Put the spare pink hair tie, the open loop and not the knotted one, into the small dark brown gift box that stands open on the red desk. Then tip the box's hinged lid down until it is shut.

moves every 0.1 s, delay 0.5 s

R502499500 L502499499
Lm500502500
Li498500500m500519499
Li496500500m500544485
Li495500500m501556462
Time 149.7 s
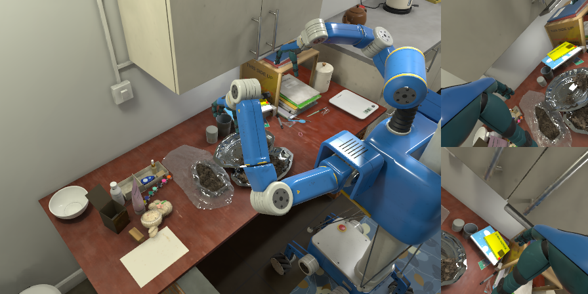C544 R566693563500600500442500582096t515488623i521606624m504606625e656670571 L503695479500600500558500418096t515512623i521394624m504394625e535703402

Lm502543456
Li498500500m502519467
Lm501505486
Lm500501493
Lm500500495
hold
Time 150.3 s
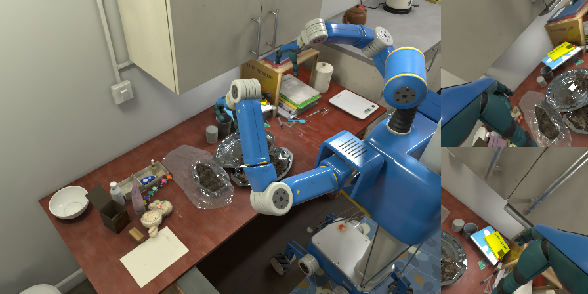C544 R566693563500600500442500582096t515488623i521606624m504606625e656670571 L503695479500600500558500418072t515512623i516396624m505455586e535703402

Le496504505
Le493508509
Le492510511
Le492509512
R505500500 L502502502t500492501i499507501
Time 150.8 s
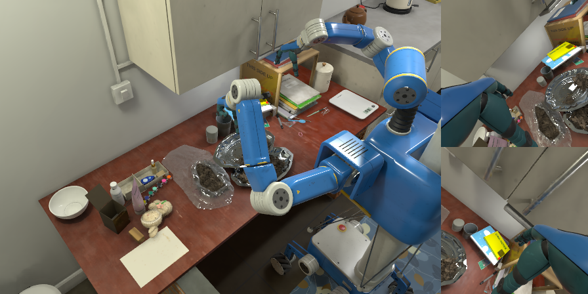C544 R566693563500600500442500582096t515488623i521606624m504606625e656670571 L503695479500600500558500418072t515512623i516395624m506456574e535703402

R514503503 L503509508t500488501i499511501
R526508509 L503520515500499500500t500486501i500513501
R538512515 L504531524500498500500t500489497i500513493
R547515518 L505539531500497501500t500489491i500513487
R552517519 L507543534500497501500t501487483i501512483
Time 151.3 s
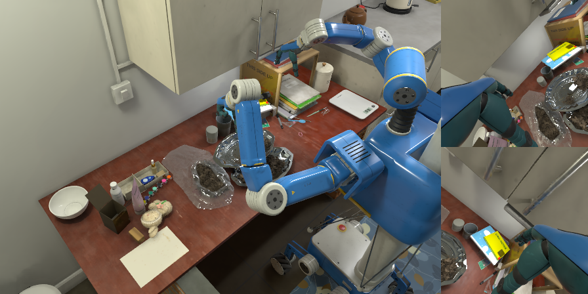C544 R566693563500600500442500582096t515488623i521606624m504606625e656670572 L503695479500600500558500418069t515511623i516396624m506456574e531708407

R553517519 L510541534501496500500i500503492
R554517519 L516538534501495500500t500496491i501503494
R554518519 L521535534501494500500t499498499i500502499
R553517519 L528531535501492501500t499500500i500501498
R554518519 L533529535501491500500t500496499i500503500e490490524
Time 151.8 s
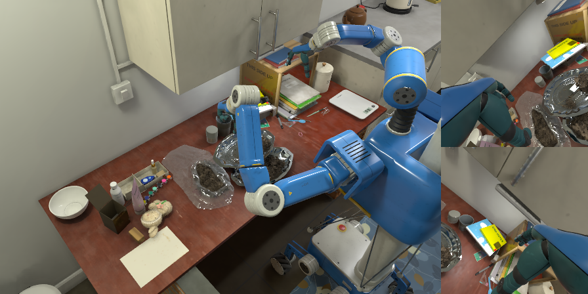C544 R584700571500600500442500582096t515488623i521606624m504606625e674674581 L504711492500600499561499421036t516489616i515420613m506456574e530713407

R553517519 L537526534501490500500t501490497i501508498m500500497e484507538
R553518519 L539524534501489500500t500500499i500500499m500501500
R552518519 L541523534500489500500m500500501
R553518519 L543521533500488500500
R554517519 L546520532500488500500t500502500e491511565
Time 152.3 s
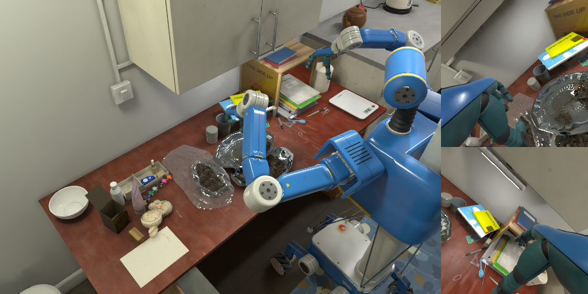C544 R610709581500600500442500582096t515488623i521606624m504606625e703682585 L515729509500600499570500428030t516484608i516422608m506456574e528708412

R554517519 L547519530501487501500e496496562
R553517518 L547517528501487500500e501486562
R553518519 L548518526500486500500e506487566
R552517519 L548517525500486500500e512483566
R552517519 L549518525500486500500e518482567
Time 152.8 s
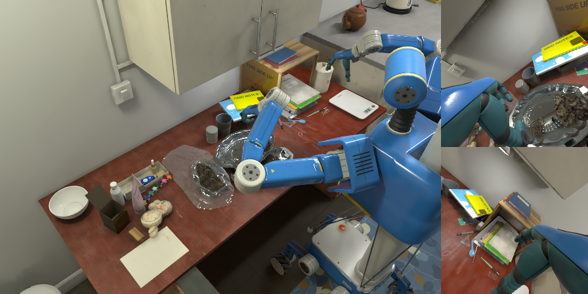C544 R636718591500600500442500582096t515488623i521606624m504606625e734687574 L535742527500600500583499444029t516483607i516423607m506456574e520718441

R550517518 L548519525500486499500e524481564
R545514516 L547521525500487499500e529482561
R535512512 L545525524500489500500e533483556
R524507507 L544527524501490500500e537483552
R512503503 L541530524501491499500e542484548
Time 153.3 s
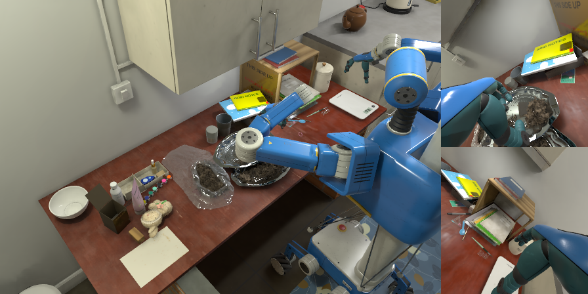C544 R663728601500600500442500582096t515488623i521606624m504606625e755685549 L559751541499600500594501465029t516483607i516423607m506456574e524710473

L539531523500492499500e545485544
L537531522500493499500e546487539
L533527520501495500500e545490533
R499499498 L526521515501496500500e533500523
L518514509501497499500e520507514
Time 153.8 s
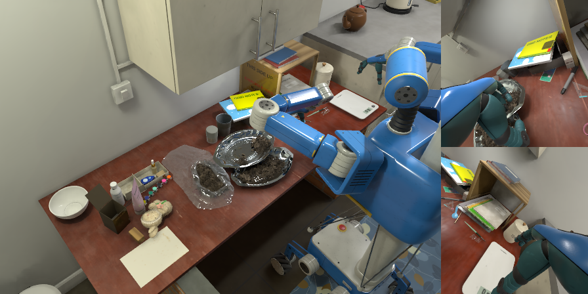C544 R679733607500600500442500582096t515488623i521606624m504606625e760682537 L581764554499600500599501484029t516483607i516423607m506456574e541701501

L508507504
hold
hold
L500499498
hold
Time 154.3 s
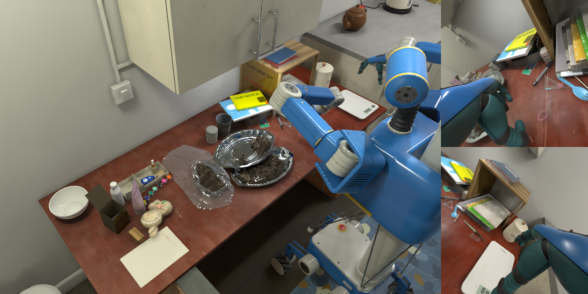C544 R679733607500600500442500582096t515488623i521606624m504606625e760682537 L597776564499600500600500493029t516483607i516423607m506456574e560698516

hold
hold
R500498498 L499498498
hold
hold
hold
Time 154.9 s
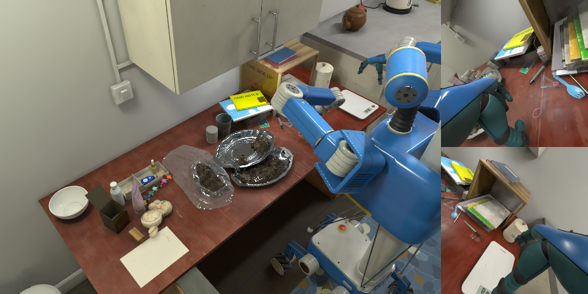C544 R678733607500600500442500582096t515488623i521606624m504606625e760682537 L597777564500600500600500494029t516483607i516423607m506456574e561698516

L500508502500499500500t501495499i501505500
R500499498 L499517506500498501500
L499525508500497501500t501495500
L499526509500497500500t500497500i500503500
L500523507
L500518504t500503500i500501500
L500514501t500501500i500502500m500500499
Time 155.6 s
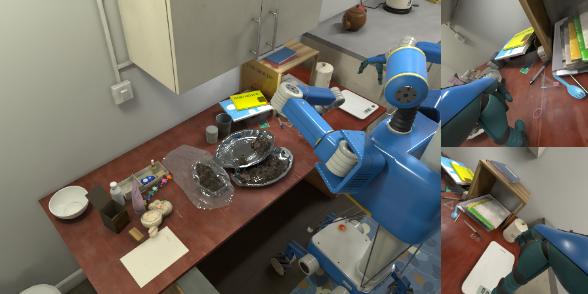C544 R678733607500600500442500582096t515488623i521606624m504606625e760682537 L597779565500600500600500494026t516481607i516425607m506456574e561701517

L499512499t500501500i500501500m500501500
L499512499t500497499i500502499m500500499
L500511499t500499500i500501500m500500501e504506502
L500507498t500497500i500503500m500500499e504502502
L500502498t501499500i500499501m500500501e502501501
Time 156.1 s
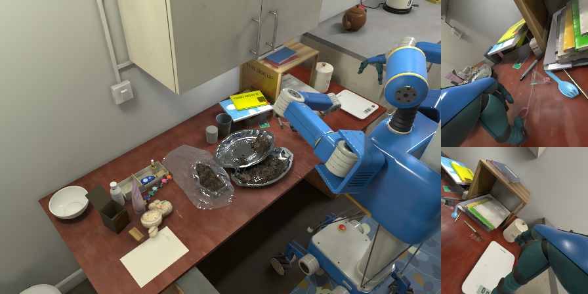C544 R678733607500600500442500582096t515488623i521606624m504606625e760682537 L597790569500600499600500498021t517479606i517429607m506456574e564708520

Lt501500501
Lt500500501i499497502
L499502499500499500500
R499499499 Li499497502
hold
